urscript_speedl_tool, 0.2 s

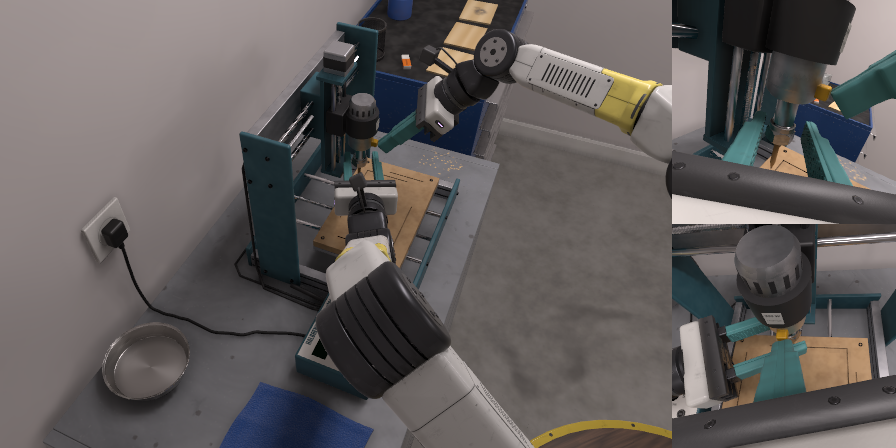R 99 659 805, -65 75 9, 14 1 99, 0. L 54 712 821, -2 10 99, 100 0 2, 42. Camera 915, 0 74 67, 100 -1 0

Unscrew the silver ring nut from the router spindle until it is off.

speedl(in_tool([0.000, 0.000, 0.000, 0.00, 0.00, 0.00]), a=5) # right
rq_move(255) # right
speedl(in_tool([-0.002, -0.003, 0.004, 0.74, 0.00, -0.08]), a=5) # left
rq_move(157) # left
